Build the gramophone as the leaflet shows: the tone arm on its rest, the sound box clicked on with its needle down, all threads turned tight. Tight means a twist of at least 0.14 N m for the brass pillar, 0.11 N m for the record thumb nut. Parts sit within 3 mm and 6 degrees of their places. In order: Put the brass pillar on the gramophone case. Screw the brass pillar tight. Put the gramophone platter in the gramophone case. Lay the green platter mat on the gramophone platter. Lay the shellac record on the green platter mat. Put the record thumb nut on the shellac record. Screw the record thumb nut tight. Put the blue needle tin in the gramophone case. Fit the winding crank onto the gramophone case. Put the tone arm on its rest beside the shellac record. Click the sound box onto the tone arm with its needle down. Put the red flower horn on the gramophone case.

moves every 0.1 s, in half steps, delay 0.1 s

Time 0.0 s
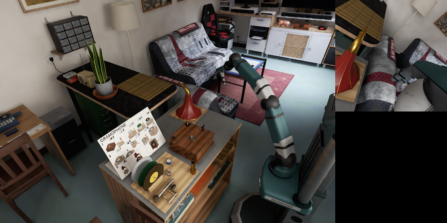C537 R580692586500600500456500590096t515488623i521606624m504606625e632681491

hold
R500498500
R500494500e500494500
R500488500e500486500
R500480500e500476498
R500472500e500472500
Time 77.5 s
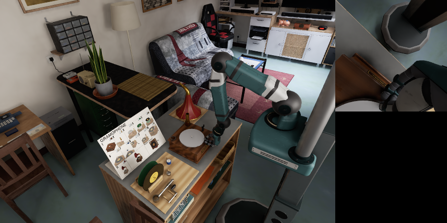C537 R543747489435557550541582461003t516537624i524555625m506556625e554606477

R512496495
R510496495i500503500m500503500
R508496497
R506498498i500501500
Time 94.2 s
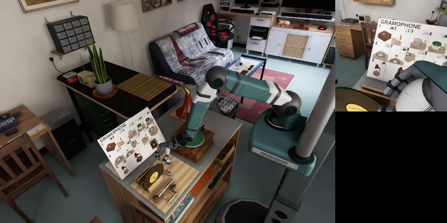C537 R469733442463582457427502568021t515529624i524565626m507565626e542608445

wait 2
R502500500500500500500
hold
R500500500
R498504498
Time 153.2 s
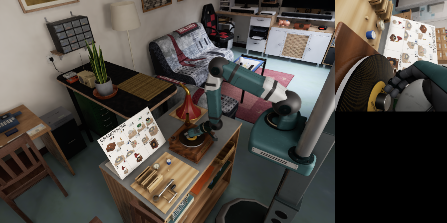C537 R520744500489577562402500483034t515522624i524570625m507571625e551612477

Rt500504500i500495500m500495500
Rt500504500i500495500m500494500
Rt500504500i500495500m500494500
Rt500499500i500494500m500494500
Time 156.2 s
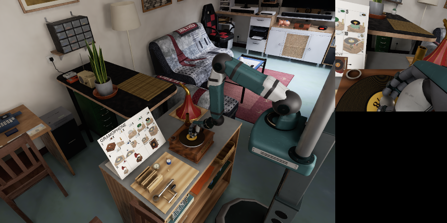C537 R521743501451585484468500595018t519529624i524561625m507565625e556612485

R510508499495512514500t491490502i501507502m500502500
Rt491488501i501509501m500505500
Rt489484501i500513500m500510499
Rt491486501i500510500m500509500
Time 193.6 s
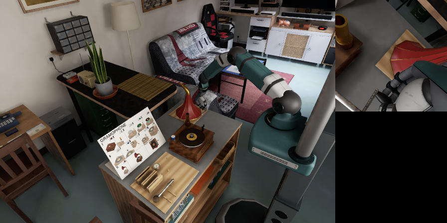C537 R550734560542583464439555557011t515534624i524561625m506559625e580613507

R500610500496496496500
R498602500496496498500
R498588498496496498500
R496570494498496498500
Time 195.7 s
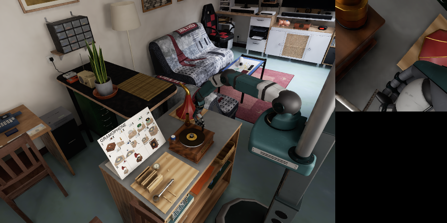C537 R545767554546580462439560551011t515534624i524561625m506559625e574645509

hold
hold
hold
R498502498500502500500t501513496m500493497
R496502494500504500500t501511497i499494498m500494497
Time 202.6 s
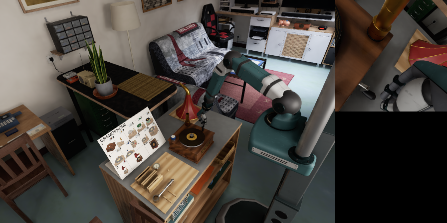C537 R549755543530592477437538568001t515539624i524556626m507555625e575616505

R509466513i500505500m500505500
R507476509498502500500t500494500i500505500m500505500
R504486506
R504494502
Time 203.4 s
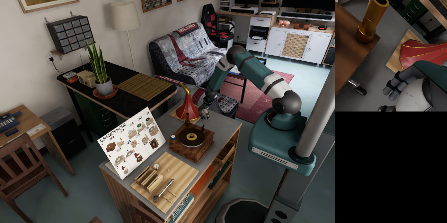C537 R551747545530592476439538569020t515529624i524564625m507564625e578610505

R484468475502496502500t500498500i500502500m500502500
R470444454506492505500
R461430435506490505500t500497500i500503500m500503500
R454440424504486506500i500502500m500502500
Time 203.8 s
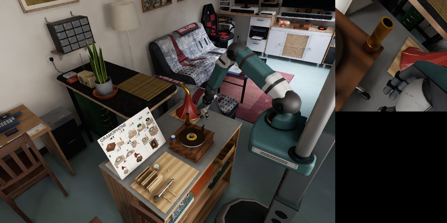C537 R547739539528594479435534568023t515528624i524566625m507566625e577603500

R449464418504484506500t500498500i500502500m500502500
R438484409504480506500
R431494395502476506500t500498500i500502500m500502500
R426500386502474506500
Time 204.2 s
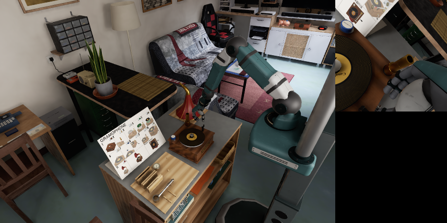C537 R536732522526596486425529560027t515526624i524568625m507568625e573593489

R424500382503472508500t500497500i500503500m500503500
R424500380503472508500
R424500380503472508500t500497500i500502500m500502500
R424500380501472508500
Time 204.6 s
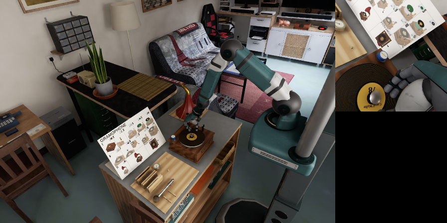C537 R521732499524597494413524544033t515523624i524571625m507571625e563592477

R424500380501472508500t500497500i500502500m500502500
R424502380501472508500
R424502380501474508500t501498500i500503500m500503500
R426500380499474510500
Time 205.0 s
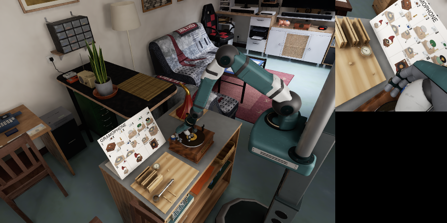C537 R505732475519598500405519526038t515520624i524573625m507573625e555593462

R426502380499476510500t500498500i500502500m500502500
R428512384499478508500t500498500
R430524387499478508500t500497500i500502500m500502500
R433542391499480508500
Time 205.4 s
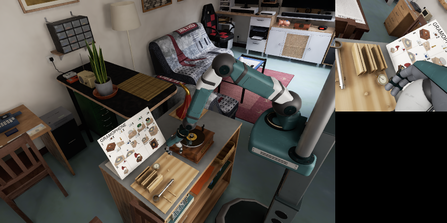C537 R490733452513599502401513509042t515518624i524575625m507575625e549596449

R435556395497482508500t500497500i500502500m500502500
R437568399497484508500t500498500
R438572401497486510500t500498500i500502500m500502500
R440574403497488510500
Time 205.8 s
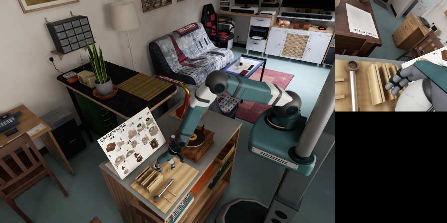C537 R476745431508600502400508496047t515516624i524577625m507578625e541609437

R440574405497488508500t500498500i500502500m500502500
R447568412497490508500
R454560424497490508500i500502500
R465542447
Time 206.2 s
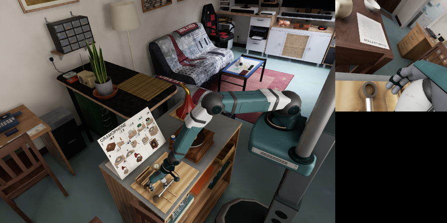C537 R464760413503600500401503487051t515514624i524579625m507580625e536629427

R479526468498496504500
R491512485
hold
hold
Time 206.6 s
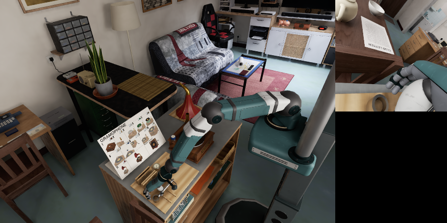C537 R460765407501600500401501484051t515514624i524580625m507580625e535638423

hold
R500506500
R500514500
R500526500
R500534502
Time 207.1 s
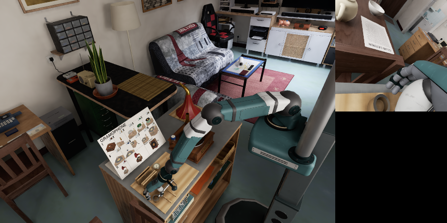C537 R460767406501600499401500484051t515514624i524580625m507580625e535640423

R500528502
R500520502
hold
R502504500
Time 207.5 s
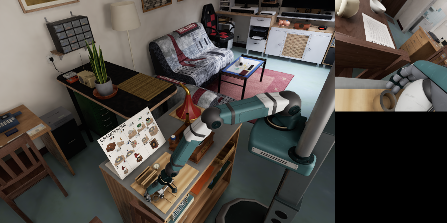C537 R460772407501600499401501484051t515514624i524580625m507580625e535645423

hold
Rt500505500i500495500m499495500
hold
Rt500505500i500495500m500495500
Rt500504500i500495500m500495500
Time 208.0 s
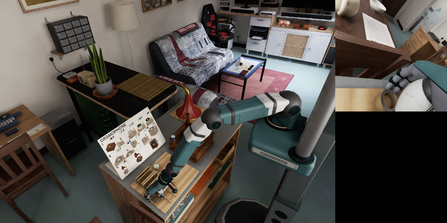C537 R460772407501600499401500484043t515518624i524576625m506575625e535646423

Rt500504500i500495500m500495500
Ri500495500m500495500
Rt500504500i500495500m500495500
Rt500499500i500495500m500495500
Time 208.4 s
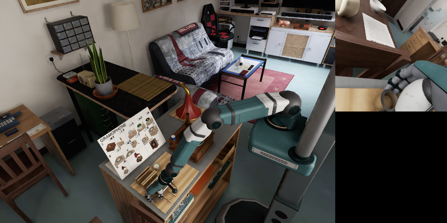C537 R460772407501600499401500484034t515521624i524570625m506570625e535646423

Ri500495500m500501500
Rt501510498i499497499m500496498
Rt502521495i498494498m500492497
Rt502522495i498493498
Rt501518496
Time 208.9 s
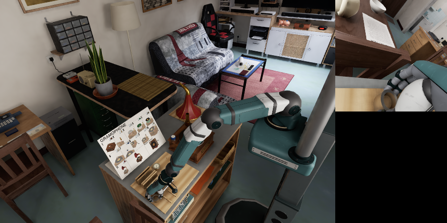C537 R460772407501600499401500484030t515523624i524568625m506568625e535646423

Ri499491498m500491497
hold
hold
R500488500
R500474502
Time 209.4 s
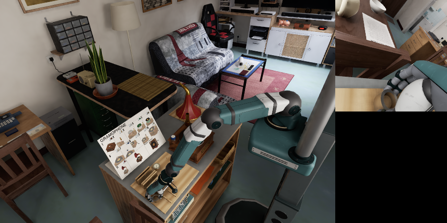C537 R460772407501600499401500484030t515523624i524568625m507568625e535646423

R502460506500502500500
R505448514
R510438527500504500500t501520495i499490498m499490497
R517430541500506500500t502523494i498489497m499488496
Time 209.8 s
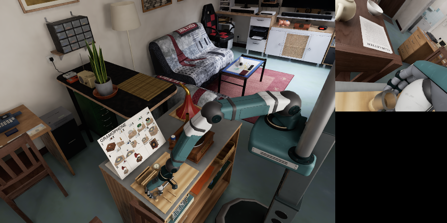C537 R461763408500600499401500486030t515523624i524568625m507568625e535638424

R522420552500508500500t502526492i498488496m499487495
R525410560500510498500
R525404564500512498500
R525404564500512498500
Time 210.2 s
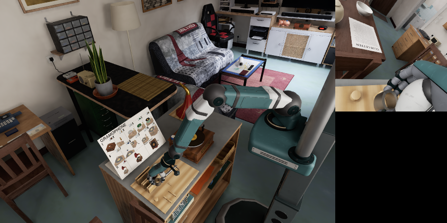C537 R465746419500600499400500492029t515523624i524568625m505568625e538620429

R525404564500510498500
R526404566500512498500
R528412568500512498500
R530420572500512498500
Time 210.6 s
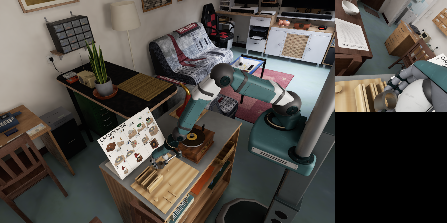C537 R471726432499600499400499501029t515524624i524568625m505568625e545601436

R533440582500516498500
R538460593500518498500
R543480603500520498500
R545492609502522500500
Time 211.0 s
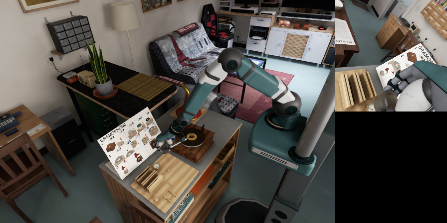C537 R478715449500600499401500513029t515524624i524568625m505568625e553589443

R545500613500522500500
R545500613500524500500
R545500613500524498500
R547500612502524498500
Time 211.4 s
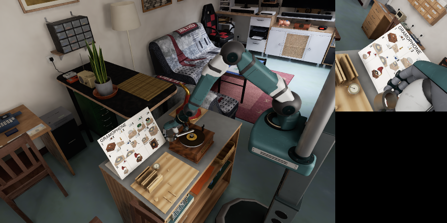C537 R488715471499600499404500529029t515524624i524568625m505568625e558586453

R548500614502524500500
R547500612502524500500
R547500612500524498500
R547502612500524498500
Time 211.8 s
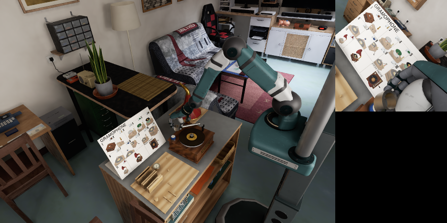C537 R497715493499600499411500545029t515524624i524568625m505568625e562585464

R550506614500524500500
R549510612502524500500
R549512612502524500500
R547514610500524500500
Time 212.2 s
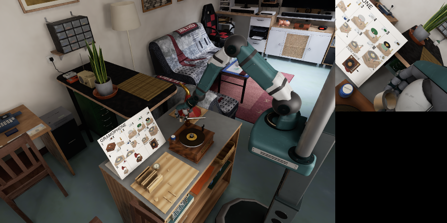C537 R507717515500600499420500560029t515524624i524568625m505568625e566587474

R544514601500520500500
R539512587502516500500
R529508564502512500500
R519504541500508500500
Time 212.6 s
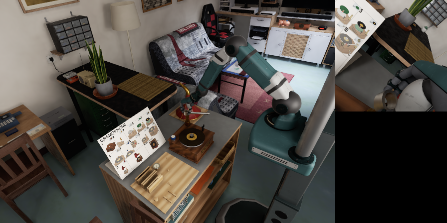C537 R515719534499600499430500571029t515524624i524568625m505568625e570591484

R512502519
R505500508
hold
hold
R502504502t502524493i498489497
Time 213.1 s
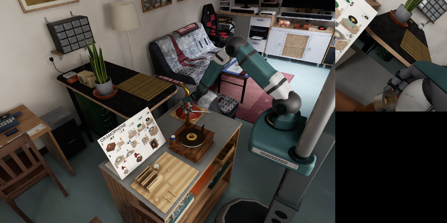C537 R516720538499600499431500573029t515524624i524568625m505568625e571592487

R502510502500500500500t501523493m501489495
R502512502
R502512502t501522494i499490498m500489496
R502512502t502521494
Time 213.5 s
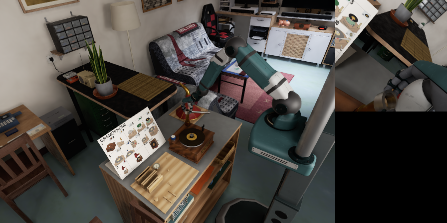C537 R517722538500600499431500573030t514523624i524568625m506568625e571593487

R502514500
R502510500m500489496
R500506500
hold
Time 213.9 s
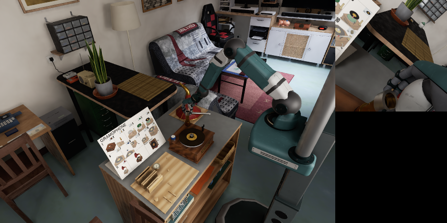C537 R517724538499600499431500573030t514524624i524568625m506568625e570595488

hold
hold
R500504502
R502510502
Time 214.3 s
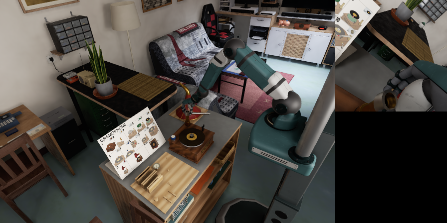C537 R517725538499600499431500573030t514524624i524568625m506568625e570595489

R502520500
R502528500
R502532502
R502530502
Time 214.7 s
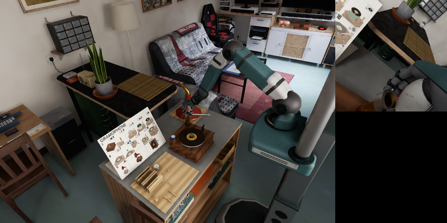C537 R517728538499600499431500573030t515524624i525568625m506568625e569598490

R502524502
R502514502t502520495
R502506502
hold
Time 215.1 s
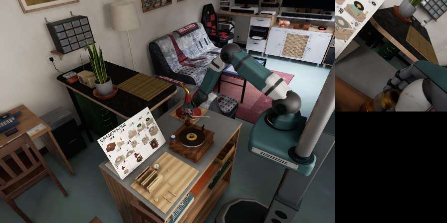C537 R517733538500600499431500573030t515523624i525568625m506568625e567602491

hold
R502500502496508504500t501518496i498491498m500492497
R504500502493516509500t500515496i498493498
R504500504489524513500t500514497m500493498
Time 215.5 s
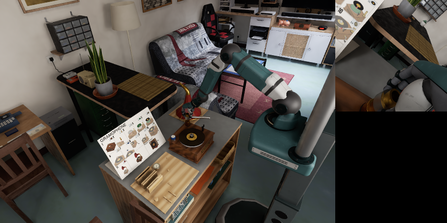C537 R517733538498600499433500574030t516523624i525568625m506568625e567602491

R506500503487532517500t500513497i498494498m500494498
R508500503486536521500t500512497
R508502501488536523500
R508502501488534525500t500512498i499494499m500495499
